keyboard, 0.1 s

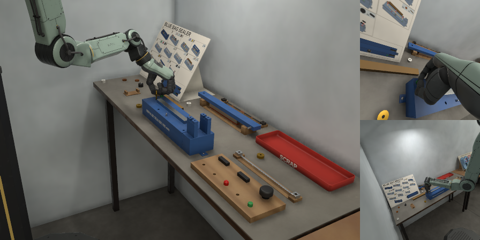R -63 601 1469, -1 100 1, 100 1 -1, 0, tips 22 47 127, 25 62 129, 8 53 89, -13 48 79. Base. Camera 671, 1 43 90, 100 -2 0

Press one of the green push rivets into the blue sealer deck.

> f1 thumb 1 6 -4 index 1 -4 -5
